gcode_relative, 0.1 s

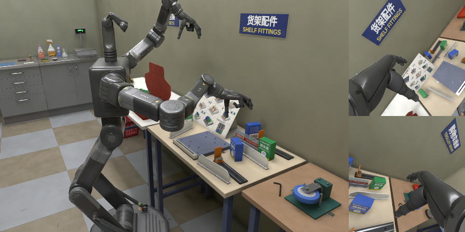R 595 -198 312, 36 -4 -93, 93 -8 36, 96, tips 15 -12 123, 23 106 124, 6 106 125, -10 40 66, -21 39 60. L 418 213 623, 0 0 -100, -100 0 0, 96, tips 15 12 123, 23 -106 124, 6 -106 125, -10 -40 66, -21 -39 60. Base. Camera 170 -1388 786, 9 92 -37, 99 -10 -2

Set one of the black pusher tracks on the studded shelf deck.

T1 G91 G1 X-11.5 Y-4.4 Z-11.2 A1.3 B3.4 C-4.0 S96.0
